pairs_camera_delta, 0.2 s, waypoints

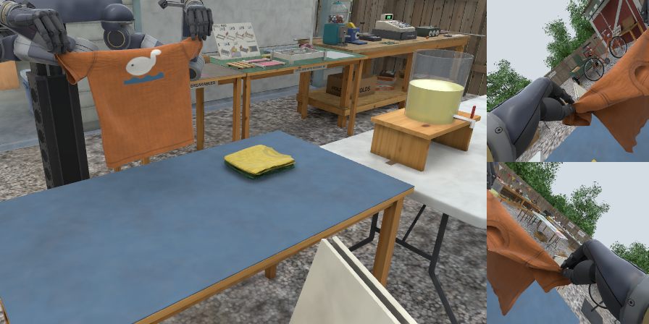R -451 -286 1058, 53 83 19, 80 -41 -44, 0, tips 15 41 125, 22 52 126, 3 49 125, -12 47 122, -28 49 109. L -150 -392 1318, 11 98 -18, -21 20 96, 0, tips 17 -44 125, 23 -57 127, 2 -47 123, -13 -47 121, -27 -49 109. Base. Camera 639, 3 -91 -41

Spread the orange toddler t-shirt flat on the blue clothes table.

R: position x=+3 y=-21 z=-13 rotation rx=+0.0 ry=+0.4 rz=+0.3 thumb thumb_x=+6 thumb_y=+43 thumb_z=-26 index index_x=-4 index_y=-27 index_z=-14 middle middle_x=+2 middle_y=-11 middle_z=-6 ring ring_x=+0 ring_y=+1 ring_z=+0 little little_x=+0 little_y=+0 little_z=+0 | L: position x=+2 y=-22 z=-14 rotation rx=+0.2 ry=+0.0 rz=+0.2 thumb thumb_x=+4 thumb_y=-42 thumb_z=-26 index index_x=-4 index_y=+29 index_z=-14 middle middle_x=+2 middle_y=+7 middle_z=-5 little little_x=+0 little_y=+0 little_z=+0
